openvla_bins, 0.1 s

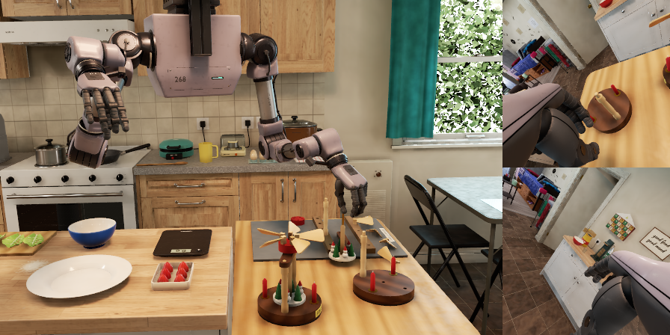R -292 -78 1013, 15 99 -1, 49 -8 -87, 96, tips 15 -12 123, 26 105 124, 5 106 125, -16 106 122, -40 102 103. L 290 129 1421, 5 98 21, -59 -15 80, 23, tips 15 -29 124, 22 -67 125, 5 -67 125, -11 -40 66, -27 -38 59. Base. Camera 1485, -2 -98 -21

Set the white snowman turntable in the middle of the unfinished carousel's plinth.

128 128 128 128 128 128 255 128 128 128 128 128 128 128 128 128 128 128 128 128 128 128 126 125 141 130 127 129 69 128 130 129 128 128 128 128 127 129 128 128 128 128 128 128 128 128 128
